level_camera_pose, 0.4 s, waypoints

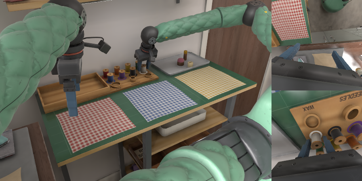R 20 535 1117, -17 94 30, -88 0 -48, 42. L -173 321 500, -8 100 -1, 17 0 -99, 110. Base. Camera 574, -2 52 85, 100 4 0
R505634529483594530412500452042 L457580375492600499517500401110 B500500500

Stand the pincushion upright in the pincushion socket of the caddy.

R506625530483594530412500452042
